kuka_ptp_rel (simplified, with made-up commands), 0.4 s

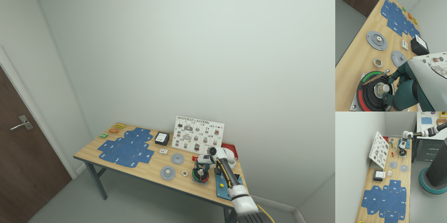R joints 23 26 75 53 -74 -56, 526 -354 890, 5 -3 -100, 69 72 2, 13, tips 15 27 124, 15 67 126, 6 44 72, -10 41 64, -22 39 58. Torso joints 460. Base. Head -12 27. Camera 81 -24 1592, 87 -18 -46, -21 -98 0

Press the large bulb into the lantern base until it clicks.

PTP_REL {A1 -0.18, A2 0.22, A3 0.88, A4 0.07, A5 -0.42, A6 0.62}
GRIP(11.0)
SET_thumb({thumb_x -0.2, thumb_y 2.0, thumb_z -0.1})
SET_index({index_x 0.0, index_y -2.8, index_z 0.0})
SET_middle({middle_x -0.2, middle_y -0.5, middle_z 1.2})
SET_ring({ring_x 0.0, ring_y -1.0, ring_z 0.2})
SET_little({little_x -0.1, little_y 0.4, little_z 1.0})
